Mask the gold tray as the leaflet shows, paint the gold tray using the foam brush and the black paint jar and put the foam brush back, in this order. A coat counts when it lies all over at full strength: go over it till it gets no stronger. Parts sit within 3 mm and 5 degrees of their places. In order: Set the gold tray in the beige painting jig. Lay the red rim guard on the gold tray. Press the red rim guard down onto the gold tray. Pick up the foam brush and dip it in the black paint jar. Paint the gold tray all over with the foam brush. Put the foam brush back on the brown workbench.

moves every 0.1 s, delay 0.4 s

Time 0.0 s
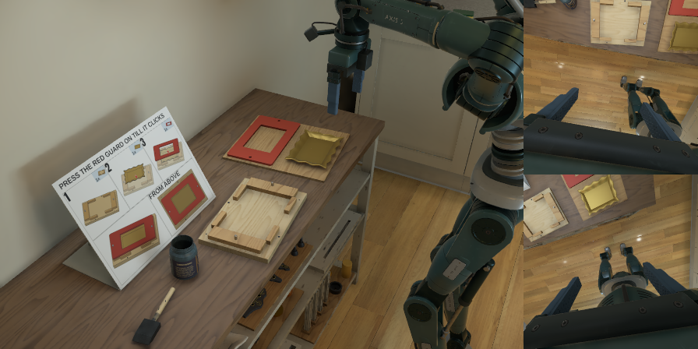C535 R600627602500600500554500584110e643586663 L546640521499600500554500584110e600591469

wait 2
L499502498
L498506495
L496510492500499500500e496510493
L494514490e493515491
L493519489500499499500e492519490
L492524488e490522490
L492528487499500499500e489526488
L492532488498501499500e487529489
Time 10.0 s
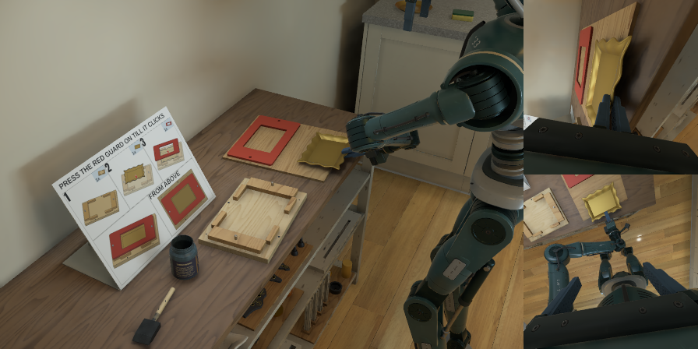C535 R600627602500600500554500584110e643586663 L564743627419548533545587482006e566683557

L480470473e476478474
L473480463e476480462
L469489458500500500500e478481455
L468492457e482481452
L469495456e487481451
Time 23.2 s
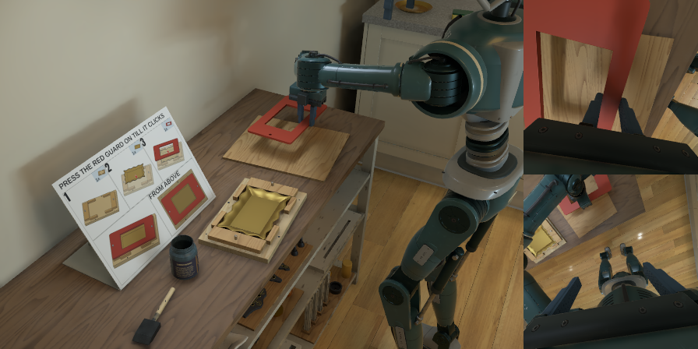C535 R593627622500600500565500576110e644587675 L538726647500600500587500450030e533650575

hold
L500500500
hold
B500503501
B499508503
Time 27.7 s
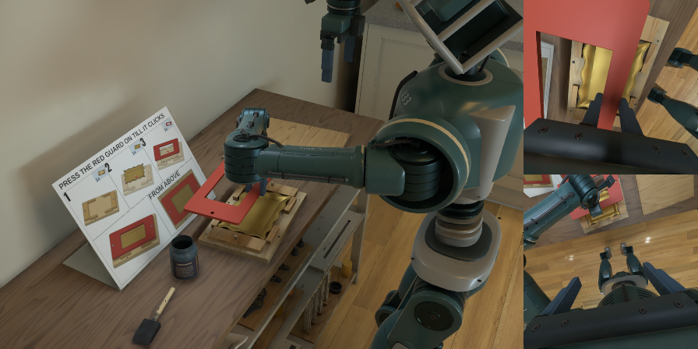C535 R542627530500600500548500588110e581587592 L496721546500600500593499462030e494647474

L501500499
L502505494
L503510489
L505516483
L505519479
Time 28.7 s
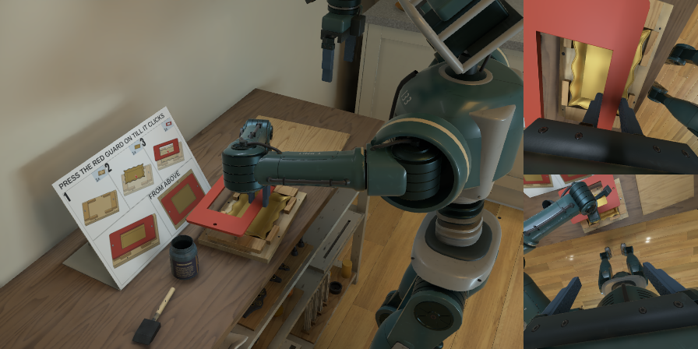C535 R542627530500600500548500588110e581587593 L498728540500600500593500462030e493650469

hold
L510501507
L519503514
L526505519
L525506518e506505523
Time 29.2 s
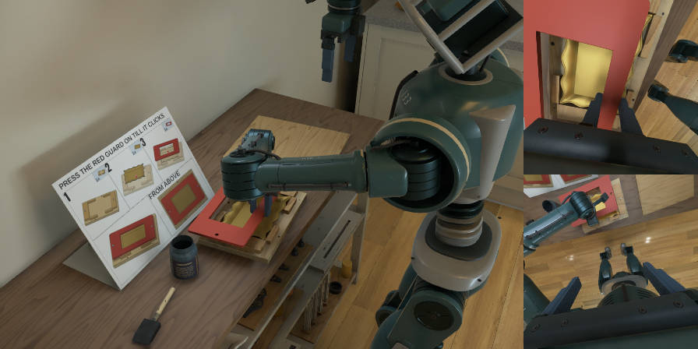C535 R542627530500600500548500588110e581587593 L499731536500600500593500462030e493652466

L517508512e505505517
L507510505e503505508
L501510501e502506503
L500508500e501504501
L500507500e501503501
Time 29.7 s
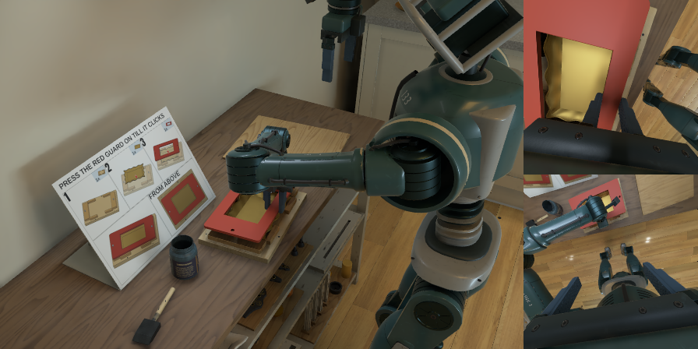C535 R542627530500600500548500588110e581587593 L509734544500600499593499462030e495654474

L500506500
L500503500
L500501500
hold
hold
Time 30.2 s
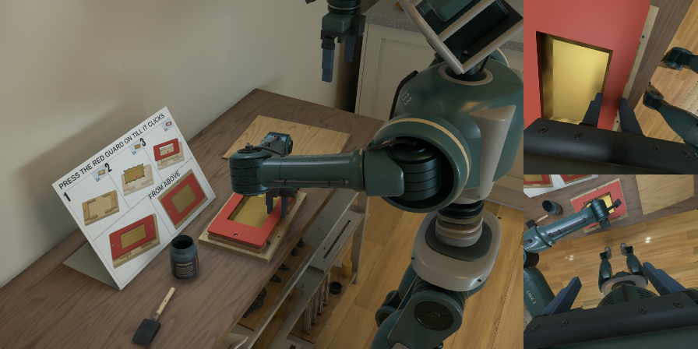C535 R542627530500600500548500588110e581587593 L510739544500600500593499462030e496657476

L500500500500501500518
hold
hold
hold
L500499500500500500540
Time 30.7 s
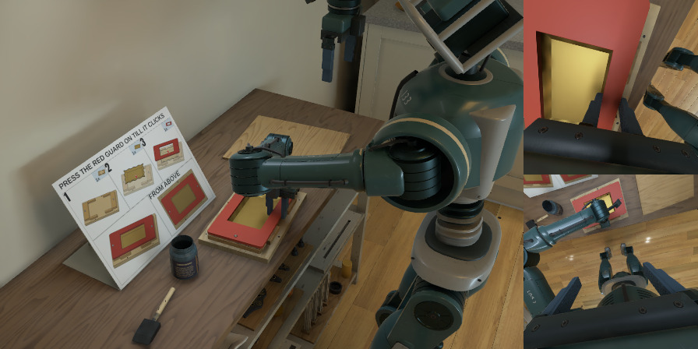C535 R542627530500600500548500588110e581587593 L510739544500600499593500462030e496657476

L500491500500500500540
L498484501500500500540
L488486504500500500540
L479493508500500500536
L474498511
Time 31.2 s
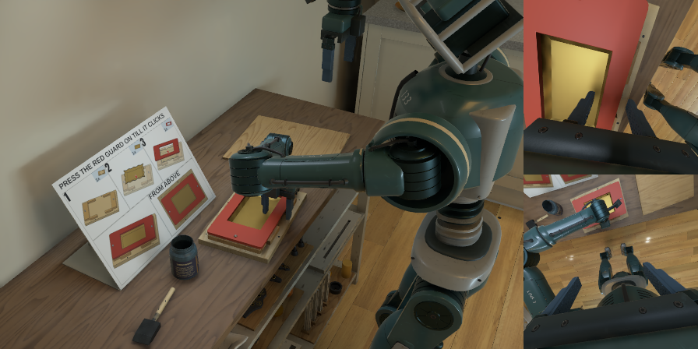C535 R542627530500600500548500588110e581587593 L510739544500600500592500462061e496657476

L474501512
L478504509
L485507506
L492505503
hold
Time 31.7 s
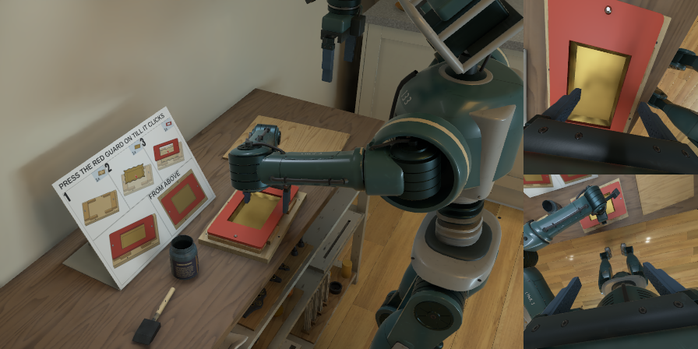C535 R542627530500600500548500588110e581587593 L501734548500600499592499462106e496655477

hold
L500500500
hold
L500502500
L500504500
L500506500
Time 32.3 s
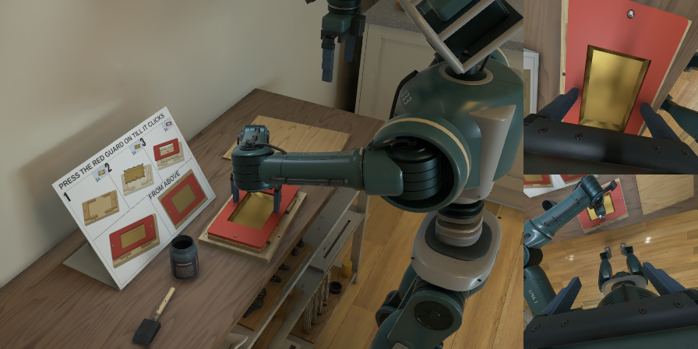C535 R542627530500600500548500588110e581587593 L496736550500600500592500462110e497657480

L500506500
L501506500
L501508500
L501510500e502503503
L501512500e502503503
L501514500
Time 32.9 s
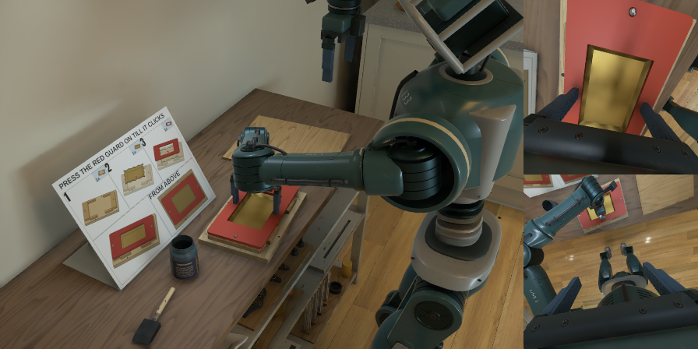C535 R542627530500600500548500588110e581587593 L495738550500600500592500462110e497658480

L501516500
L501518500
L500501501
R497501502
hold
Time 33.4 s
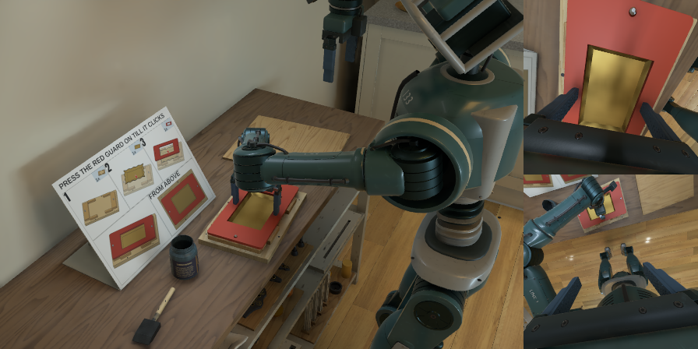C535 R543627529500600500548500588110e581587593 L495738550500600500592500462110e497657480

hold
hold
hold
L501489499498500500460
L499475496497500500460
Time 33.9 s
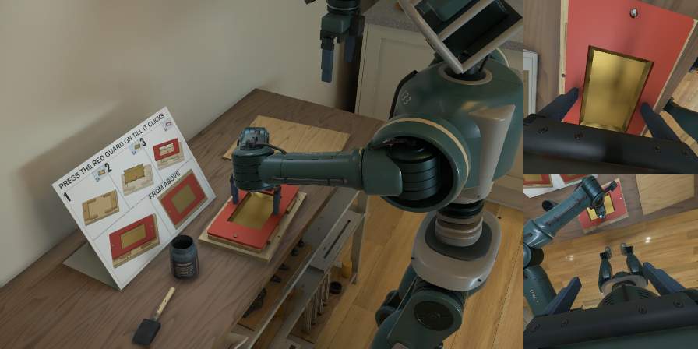C535 R542627530500600500548500588110e581587593 L495738550500600500592500462110e497657480

L493461488495499502460
L487457477493499503460e491471486
L481460466492499503460e491470479
R500500500 L477469457491499503460
L474477452491498503460
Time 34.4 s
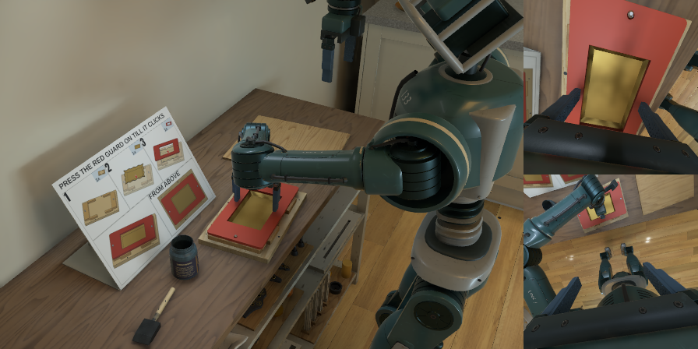C535 R542627530500600500548500588110e581587593 L495733550499600498592500462099e497655480

L473485449490498503467
L472489448490499503500
Re500501500 L472495447490499503500e498490470
L472498447490499503500e499492473
L472500448490499503500e500495474
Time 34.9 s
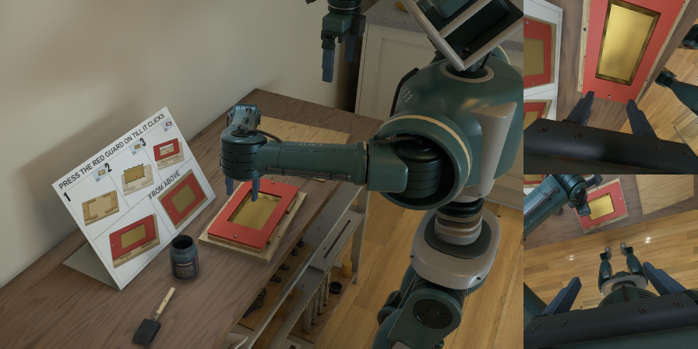C535 R542627530500600500548500588110e581586593 L486715531494599484593500464054e492642468

Re501502499 L472502448490499504500e501497474
L472506447491499504500e502499475
L473509448491499503500e503501476
L473511449491498503500e502503482
L474515450490498503500
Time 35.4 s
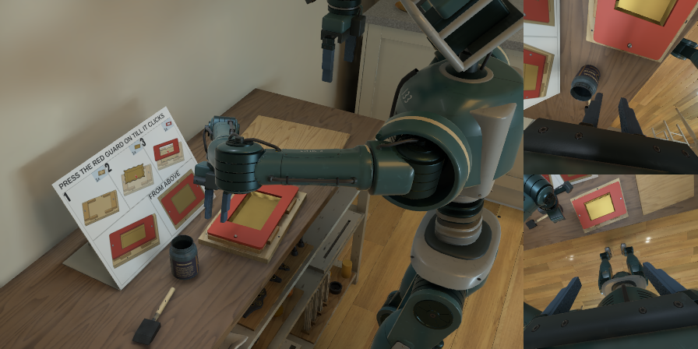C535 R542627530500600500548500588110e581586593 L471712504489594467594499466030e491638452

L476517453491499503500
L481516463493500503500
L487511476496500502500
L493506488498500501500
L498502496
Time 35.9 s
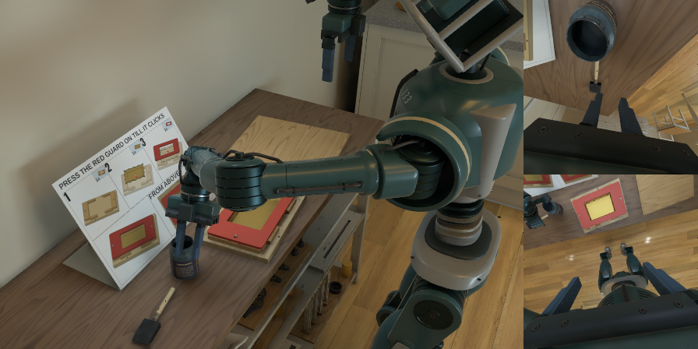C535 R542626530500600500548500588110e581586593 L457717476485586452595499469030e492639441

hold
hold
L497509502502500500500
L493519503504500499500
L490527503505499498500
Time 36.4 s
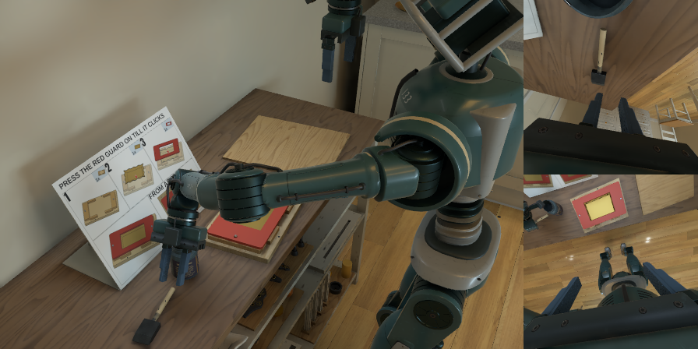C535 R542627530500600500548500588110e581586593 L451722464483582445595499469030e493642438

L489531504506499498500
L489533504507500499500e499516510
L489531504507500499500e500515509
L490526503506500499500e501513508
L493519503505500499500
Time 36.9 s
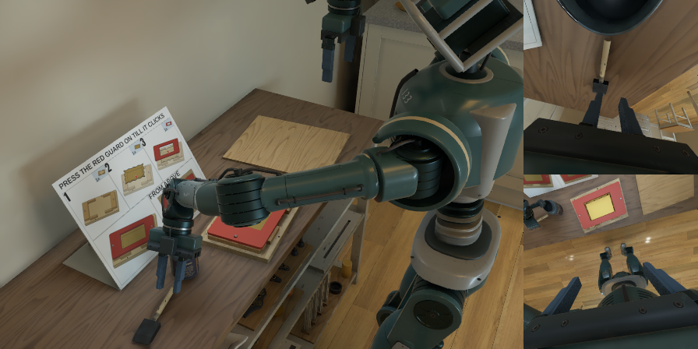C535 R542627530500600500548500588110e581586593 L448731465485585450595499470030e493645439

L496511502
hold
hold
hold
hold
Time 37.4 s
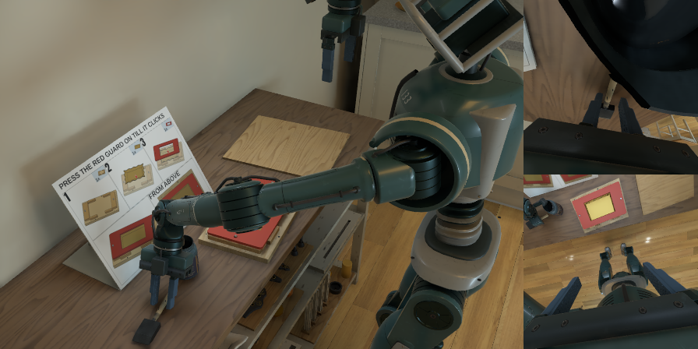C535 R542627530500600500548500588110e581586593 L443744467487590459596500471030e493653444

hold
L500502499
L500504499
L500505500
L499505501
L500506500
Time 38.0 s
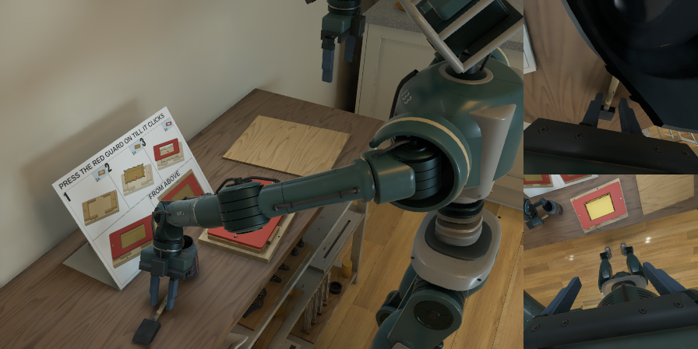C535 R542627530500600500548500588110e581587593 L443744467487590459596500470030e493654445

L500506500
L500506500
L500500500
hold
hold
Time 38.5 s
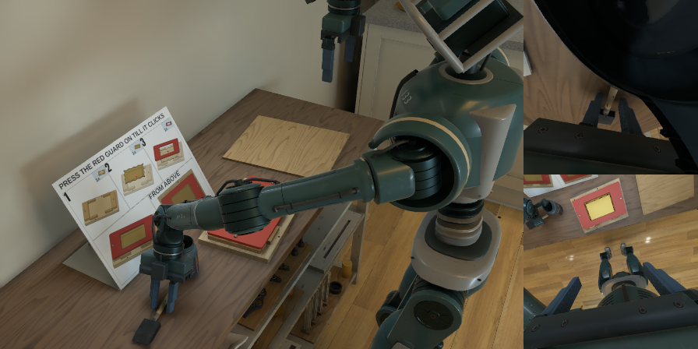C535 R542627530500600500548500588110e581587593 L442747467487590459596500470029e493655446

hold
hold
hold
L500500499500500500470
hold
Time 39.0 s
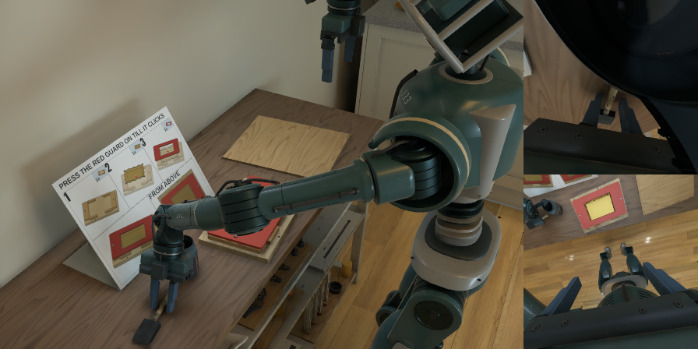C535 R542627530500600500548500588110e581587593 L442747467487590459596500470030e493655446

hold
hold
hold
hold
hold
hold
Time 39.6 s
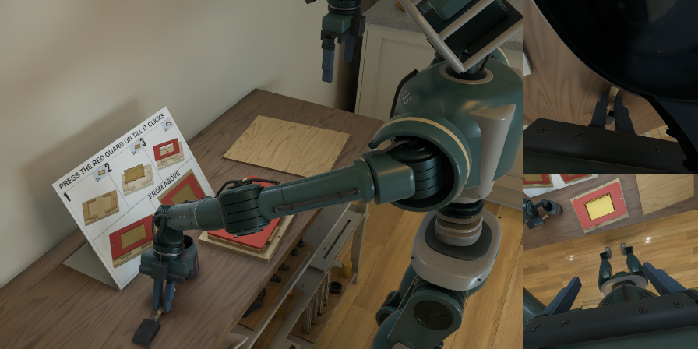C535 R542627530500600500548500588110e581587593 L442747467487590459596500470011e493655445

L500488501504500499500
L501475503508499497500
L500467505513499496500
L501468507517499495500
L500472509519499494500
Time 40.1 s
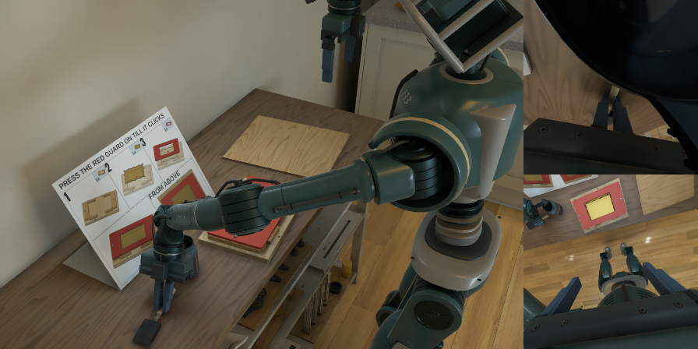C535 R542627530500600500548500588110e581586593 L442747467487590459596500470010e493655445

L500477510518499494500
L500481511518500494500
L499483511519499494500
L499483511519499494500
L500483511518499495500e504498489
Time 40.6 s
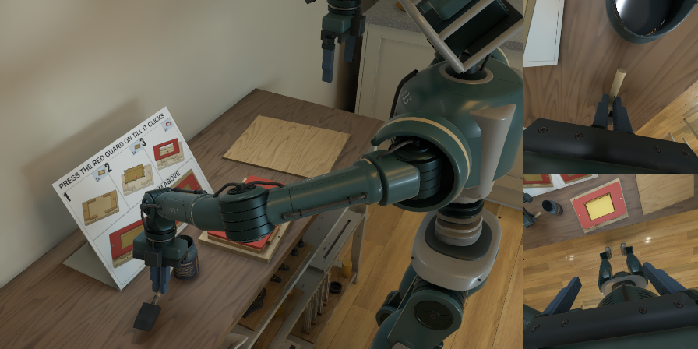C535 R542627530500600500548500588110e581587593 L443732470494598483596501472010e495648432

L500482511518499495500e504498490
L499481510518499495500
L500482510519500494500
L500481511519500494500
L500481511519499494500
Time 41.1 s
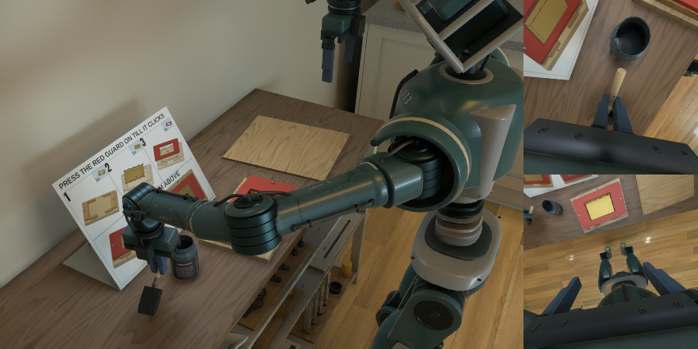C535 R542627530500600500548500588110e581586593 L443722476504599516596501473010e498647424

L499480511518499495500
L499480510518499495500
L499480510519499495500
L499480510519499495500
L499479509519499495500
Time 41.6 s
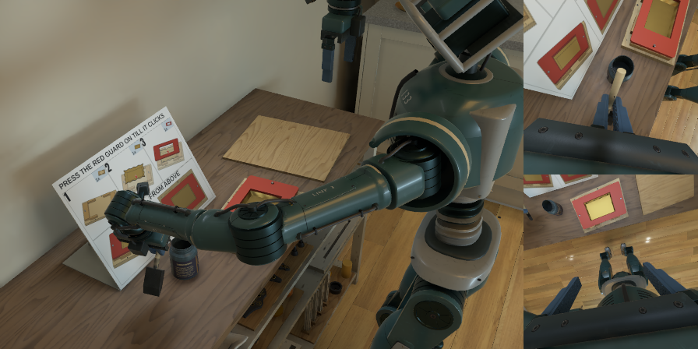C535 R542627530500600500548500588110e581586593 L442712481513587548596500474010e500648421

L499478510519499495500
L499479509518500495500
L499482508516500495500
L499485506513500496500
L500491504508499498500
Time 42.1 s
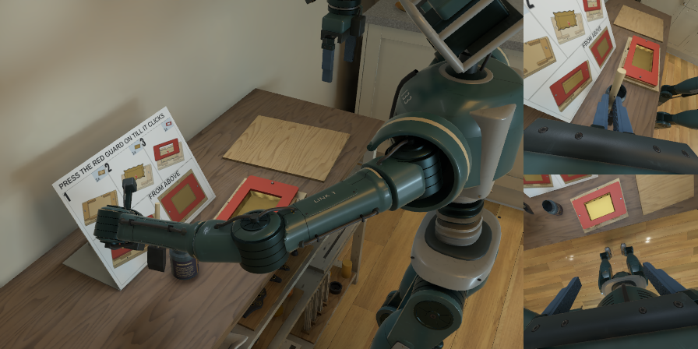C535 R542627530500600500548500588110e581586593 L442701486518564574597501475010e501652420

hold
hold
hold
L508501508e504506494
L516501516500500501500e508508488
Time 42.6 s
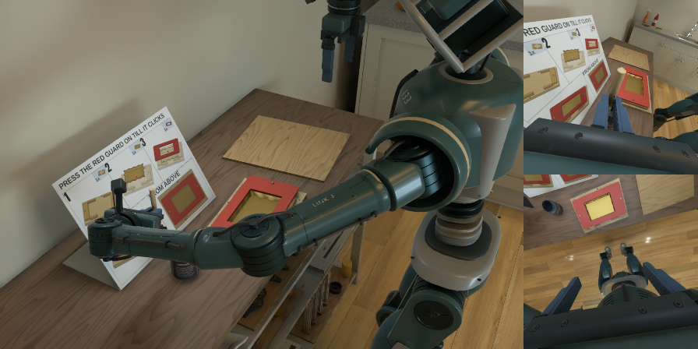C535 R542627530500600500548500588110e581586593 L441693490522542588597500476010e500656422

L522501521
L523501523500500502500
L519506520
L514511514
L507516507500499500500
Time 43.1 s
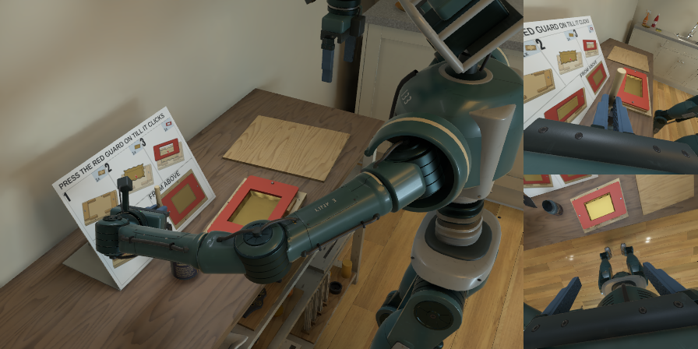C535 R542627530500600500548500588110e581587593 L445693493521542588597501476010e502658419

L503520502
L500523500
L500526500
L501529500
L501529501
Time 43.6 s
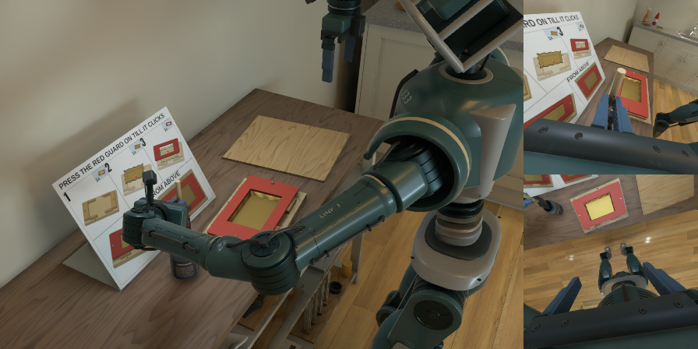C535 R542627530500600500548500588110e581586593 L453697502520542588597502477010e505660416

L500527501
L500522500
L500513500
hold
hold
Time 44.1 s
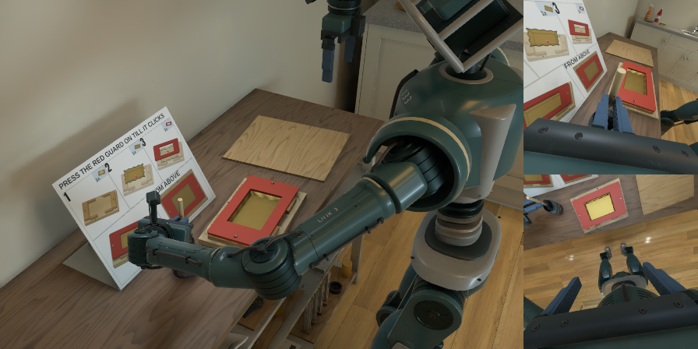C535 R542627530500600500548500588110e581586593 L453711502520542588597502477010e505666419

hold
hold
L500489500
L500479500
L500471500
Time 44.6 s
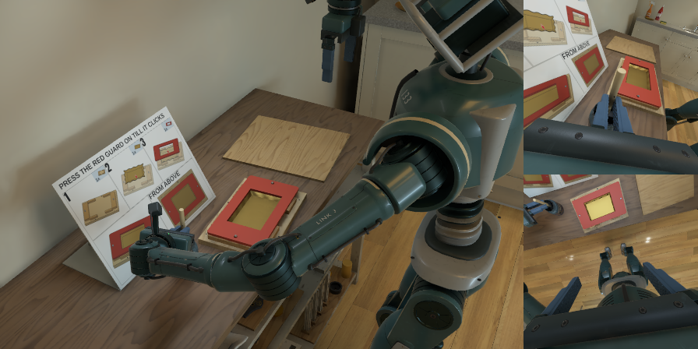C535 R542627530500600500548500588110e581586593 L453717502520543588597502477010e505669421

L500469500
L500468500
L500469500
L500467501
L503468503500498500500
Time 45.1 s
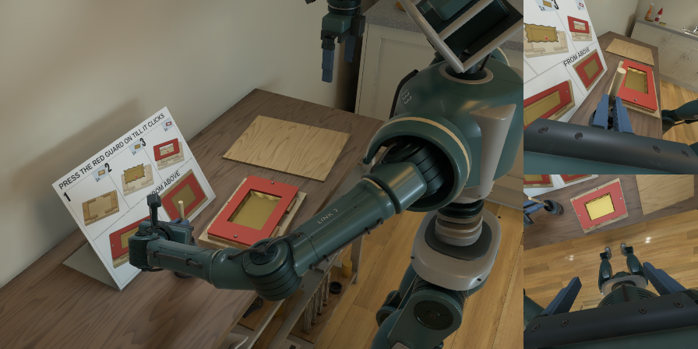C535 R542627530500600500548500588110e581586593 L453709502520543588597502477010e506666419

L510479509500491500500
L517494515500485500500
L521502517500482500500
L521504517500481500500
L521505517500481500500e509485485
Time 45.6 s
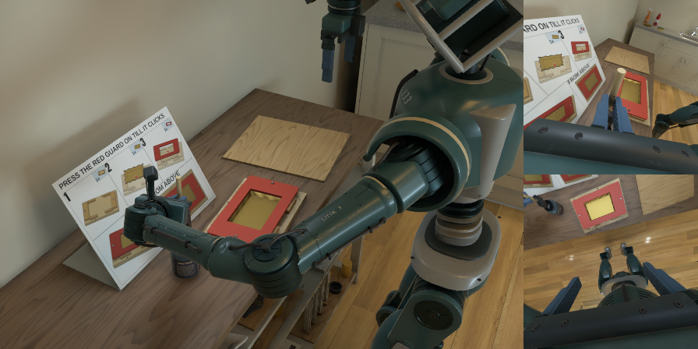C535 R542627530500600500548500588110e581586593 L454692503519543588598502478010e506660414

L520504517500482500500e504484491
L514502512500487500500
L509501507501493500500
L505501504500495500500
L505502504499495500500
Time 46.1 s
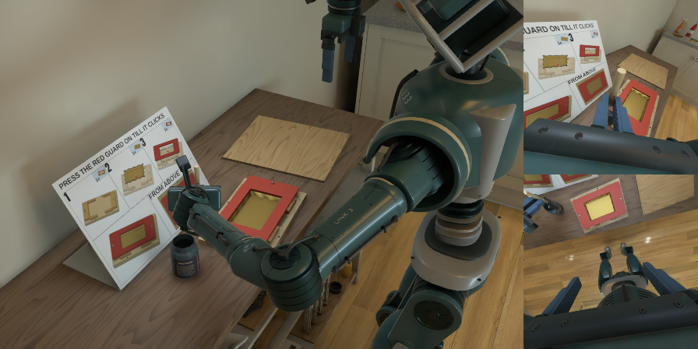C535 R542627530500600500548500588110e581587593 L464692511490543590600502510010e513654403

L505500504500495500500
L506501504500496499500
L506502504500496499500e498498502
L507502506500495500500e499503501
L510502508500493500500e502516501
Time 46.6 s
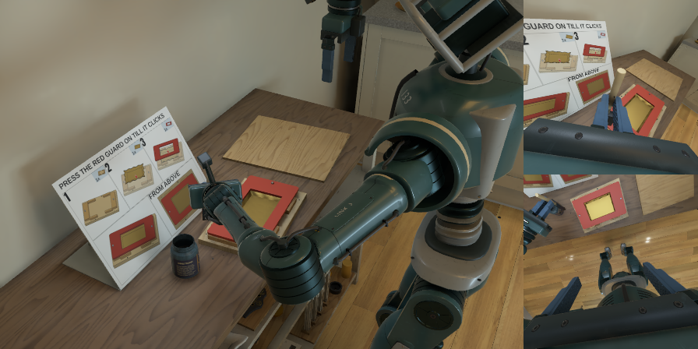C535 R542627530500600500548500588110e581586593 L469693515476543587597503525010e513650402

L511502509500490500500e504524501
L510501508500488500500
L513501510501486500500
L517503513501484500500
L520504515500482501500
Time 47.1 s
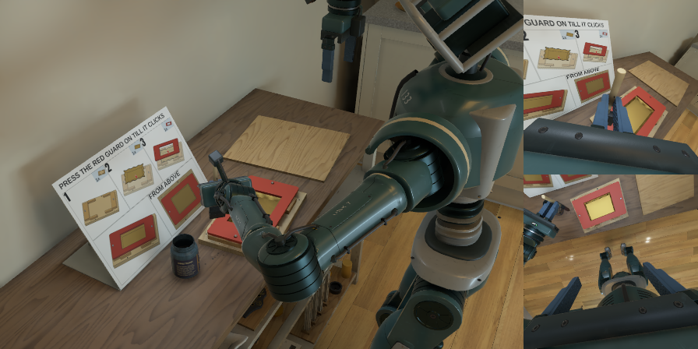C535 R542627530500600500548500588110e581587593 L473694518469544584594502534010e512651403

L521504516500481501500
L521503515500481500500
L521504514500481500500e497540544
L522505514500481500500
L522504515500481500500
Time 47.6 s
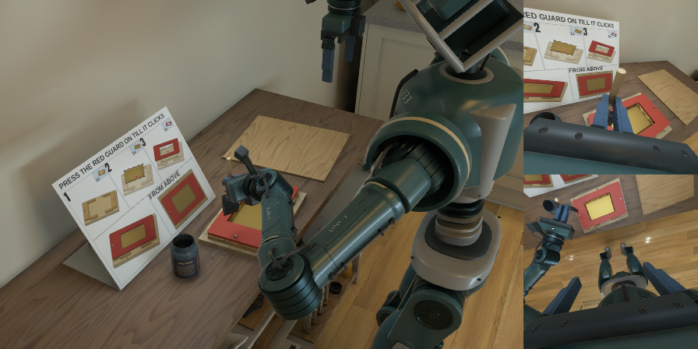C535 R542627530500600500548500588110e581586593 L481696524448543574582502557010e513667409

L522507514499481500500
L522510513499481500500
L517514509499484500500
L510519504500489500500
L504516501500495500500
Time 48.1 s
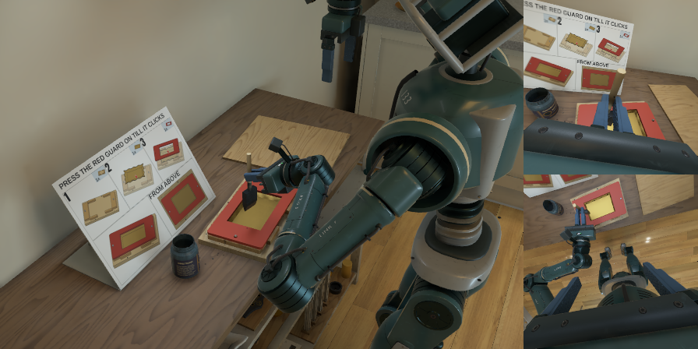C535 R542627530500600500548500588110e581587593 L492698532426543552558501581010e513689433

L501508500e501500502
hold
hold
hold
hold
